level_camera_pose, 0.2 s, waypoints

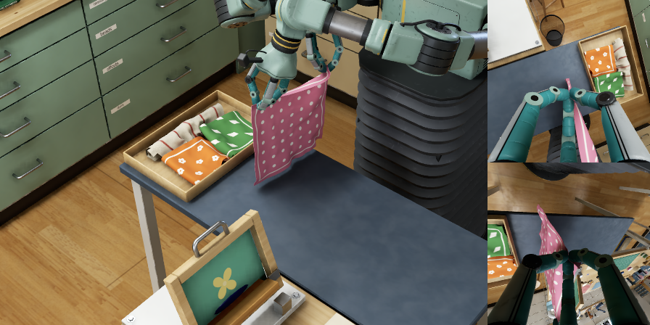R 142 1074 1542, 17 91 -39, 38 -42 -82, 0, tips 0 -8 144, 7 3 144, -5 2 142. L -13 1045 1373, -36 93 -8, -80 -26 54, 0, tips 0 9 145, 6 -3 142, -5 -4 143. Base. Camera 1324, -3 66 75, 100 5 0
R536769635517591461538458418000t500500500i500500500m500500500 L497761593464593492420474554000t500500500i500500500m500500500 B500500500

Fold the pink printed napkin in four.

R539772632519590460539456419000t500511494i485492490m511495493 L501764590465593492421475555000t500488493i488507492m512507492
